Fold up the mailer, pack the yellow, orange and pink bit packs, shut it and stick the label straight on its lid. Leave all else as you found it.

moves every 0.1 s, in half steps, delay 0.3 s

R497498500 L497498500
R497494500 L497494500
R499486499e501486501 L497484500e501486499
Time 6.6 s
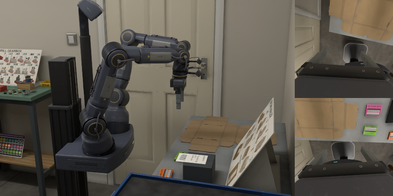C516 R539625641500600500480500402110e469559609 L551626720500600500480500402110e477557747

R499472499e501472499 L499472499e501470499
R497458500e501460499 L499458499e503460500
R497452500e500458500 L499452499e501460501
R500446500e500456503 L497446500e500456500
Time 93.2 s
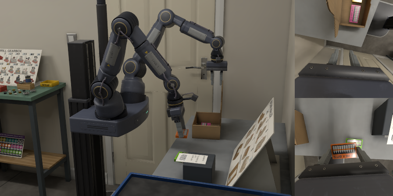C516 R541648613520598496480500402080e480528614 L597622722500600500402500520035e530531749

R556496612
R554496611
R553496607
R554496608
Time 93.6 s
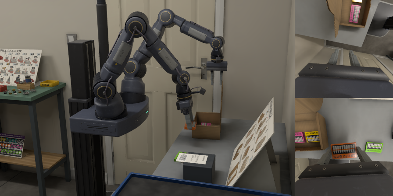C516 R555648640520598496480500402080e494530631 L597622722500600500402500520035e530531749

R556496609501502499500
R554496608
R547496598
R529498562
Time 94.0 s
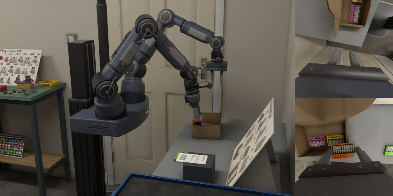C516 R567647664520598496479500402080e503534645 L597622722500600500402500520035e530531749

R512498525
hold
hold
hold
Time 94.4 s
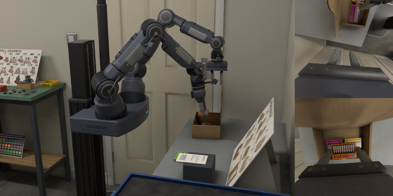C516 R574647678520598496479500402080e508538654 L597622723500600500402500520035e530531749

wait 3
R497498497
R496498496
hold
hold
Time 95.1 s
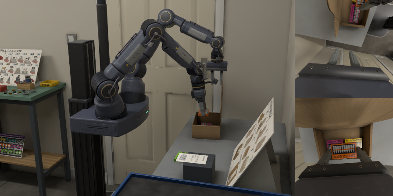C516 R574647678520598496479501402080e508538654 L597622722500600500402500520035e530531749

hold
R504524499
R510548498
R510558498
R507554498
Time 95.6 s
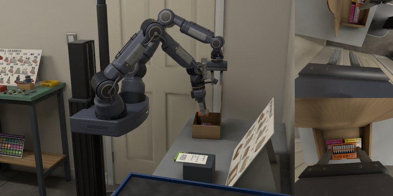C516 R574647677520598496479501402080e509539654 L597622722500600500402500520035e530531749

R501552499499502499500
R499548499
R497536500500500500500
R497522500500500500511
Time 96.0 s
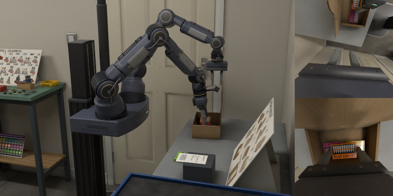C516 R576660677520598496478500402080e515546658 L597622722500600500402500520035e530531749

R499510499
hold
hold
hold
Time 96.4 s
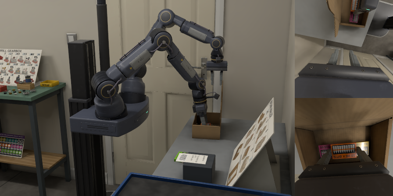C516 R576667677520598495478500402080e518550660 L597622722500600500402500520035e530531749

hold
hold
hold
R492448500 L498498493
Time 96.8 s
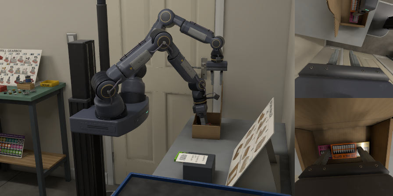C516 R576667677520598495478500402091e518550660 L597622722500600500402500520035e530531749

R487400499500498500500e458444465 L500498489
R486392497500490500500e457444456 L500496486
R487416490500480503460e467462457 L503498486
R490436485497468506460 L503500486
R490454479497460506460 L501498487
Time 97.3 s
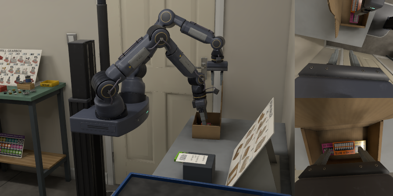C516 R575654677521598496479500402091e511541654 L597622721500600500402500520035e531531748

R491466478497458506500 L501496487500502500500
R490466476497456506500 L501498487
R490466476496456504460 L501498487
R490468476496456504472 L501498487
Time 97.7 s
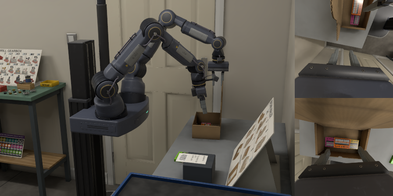C516 R573643674518598498500498400091e507537647 L598622719500600500402500520035e532531747

R490468476496456507500 L501498487
R491468475497456506500 L503500489
R490470476497456506500 L503498489
R490470476497458506500 L501498487
